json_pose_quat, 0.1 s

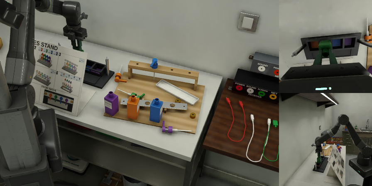R 525 -287 976, 0 0 -100, -64 -77 0, 21. Base. Camera -1066 -189 2095, 71 -19 -67, -25 -97 1
{"arm": {"position": [0.525, -0.287, 0.976], "rotation": [0.002, 0.940, -0.341, -0.001], "gripper": 0.021}, "base": [0.000, 0.000, 0.000]}

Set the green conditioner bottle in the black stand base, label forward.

{"arm": {"rotation": [0.002, 0.940, -0.342, -0.002], "gripper": 0.044}}
